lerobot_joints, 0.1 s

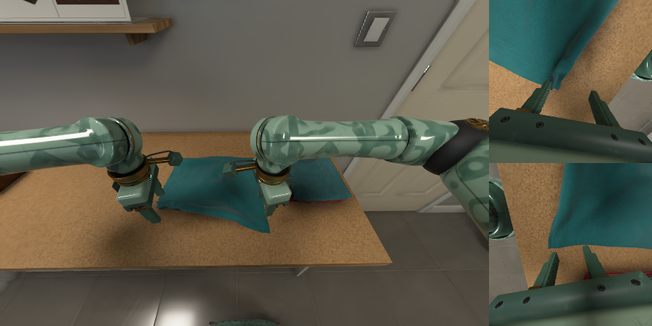R joints 100 25 -89 117 122 -110 24, 416 -53 889, 2 1 -100, 97 24 2, 44. L joints 107 57 -98 129 121 -103 26, 412 227 887, 0 0 -100, -98 -22 0, 70. Torso joints 232. Base. Head 0 46. Camera 194 0 1267, 70 0 -72, 0 -100 0
{"right_j1.pos": 99.5, "right_j2.pos": 24.5, "right_j3.pos": -89.0, "right_j4.pos": 116.9, "right_j5.pos": 121.6, "right_j6.pos": -110.0, "right_j7.pos": 24.0, "right_grip.pos": 40, "left_j1.pos": 106.8, "left_j2.pos": 57.4, "left_j3.pos": -97.5, "left_j4.pos": 128.7, "left_j5.pos": 121.3, "left_j6.pos": -103.3, "left_j7.pos": 26.1, "left_grip.pos": 63, "t1.pos": 231.7, "forward.pos": 0.0, "left.pos": 0.0, "turn_left.pos": 0.0, "pan.pos": 0.0, "tilt.pos": 45.8}

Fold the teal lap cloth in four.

{"right_j1.pos": 99.3, "right_j2.pos": 23.5, "right_j3.pos": -86.8, "right_j4.pos": 110.6, "right_j5.pos": 122.5, "right_j6.pos": -112.8, "right_j7.pos": 12.4, "right_grip.pos": 40, "left_j1.pos": 108.8, "left_j2.pos": 54.1, "left_j3.pos": -98.4, "left_j4.pos": 129.1, "left_j5.pos": 122.6, "left_j6.pos": -102.8, "left_j7.pos": 35.3, "left_grip.pos": 60, "t1.pos": 231.7, "forward.pos": 0.0, "left.pos": -0.1, "turn_left.pos": 0.0, "pan.pos": 0.1, "tilt.pos": 45.7}
